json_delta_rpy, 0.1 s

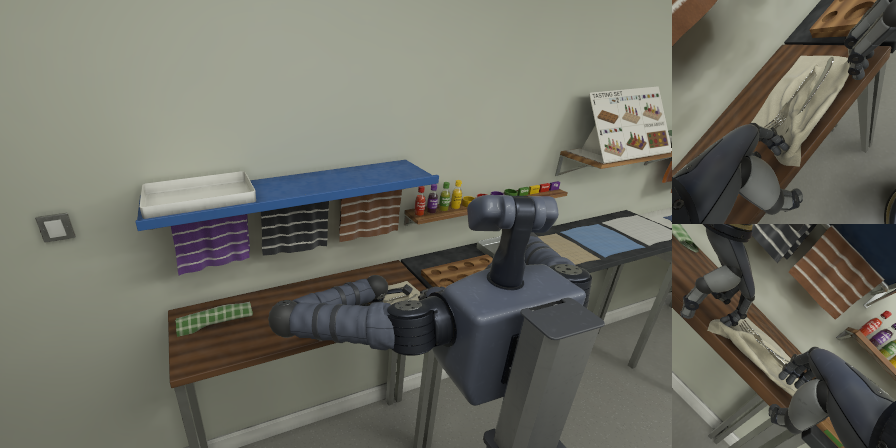R 415 -50 895, 40 2 -92, 89 24 39, 38, tips 15 21 124, 21 74 125, 4 75 125, -12 75 122, -28 77 109. L 446 132 873, -10 1 -99, -96 27 10, 58, tips 15 -10 124, 23 -84 125, 6 -84 125, -10 -40 66, -21 -39 59. Base. Camera -568 616 1816, 84 -29 -45, -32 -95 -1

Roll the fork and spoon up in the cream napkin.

{"right": {"position": {"x": 2.2, "y": 2.8, "z": 2.4}, "rotation": {"roll": -0.2, "pitch": -4.0, "yaw": -0.2}, "grip": 0.33, "thumb": {"thumb_x": -0.1, "thumb_y": -7.5, "thumb_z": 1.1}, "index": {"index_x": 0.0, "index_y": 2.9, "index_z": 0.3}}}
